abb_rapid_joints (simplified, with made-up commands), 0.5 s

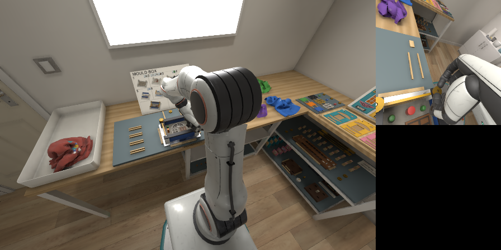R joints -3 12 109 -58 103 110, 477 -89 85, 1 0 -100, -65 -76 0, 7, tips 25 46 154, 25 86 157, 9 64 89, -14 60 79, -31 59 72. Torso joints 403. Base. Camera 16 130 669, 64 -23 -74, -34 -94 0
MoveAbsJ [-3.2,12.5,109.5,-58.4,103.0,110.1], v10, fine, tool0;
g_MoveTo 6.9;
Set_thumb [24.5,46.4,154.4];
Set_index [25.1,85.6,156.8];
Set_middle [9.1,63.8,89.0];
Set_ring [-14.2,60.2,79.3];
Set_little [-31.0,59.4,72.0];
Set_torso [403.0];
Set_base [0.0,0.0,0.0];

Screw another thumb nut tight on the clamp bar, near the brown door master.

MoveAbsJ [10.8,24.2,93.5,-38.9,123.0,142.9], v200, fine, tool0;
g_MoveTo 0.0;
Set_thumb [25.3,53.0,151.9];
Set_index [26.5,79.1,153.6];
Set_middle [9.1,63.8,88.9];
Set_ring [-14.4,60.6,78.9];
Set_little [-30.1,59.1,72.8];
Set_base [-0.1,0.0,0.0];
